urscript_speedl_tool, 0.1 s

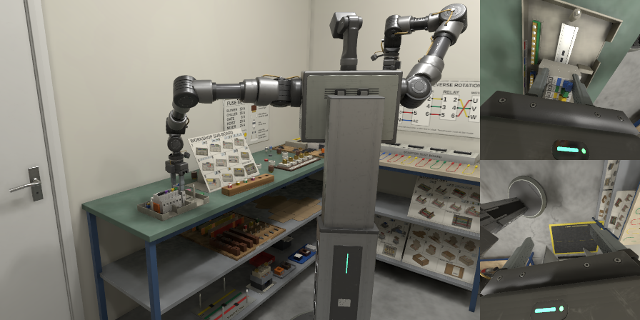R 716 105 1793, 0 100 0, 53 0 85, 110. L -294 546 1603, 0 100 0, 76 0 -65, 44. Base. Camera 635, 0 25 97, 100 1 0

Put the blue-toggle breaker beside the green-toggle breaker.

speedl(in_tool([0.000, 0.000, 0.000, 0.00, 0.00, 0.00]), a=5) # right
rq_move(0) # right
speedl(in_tool([-0.028, 0.012, 0.019, -0.05, -0.06, 0.00]), a=5) # left
rq_move(175) # left
set_base([0.000, 0.000, 0.00])
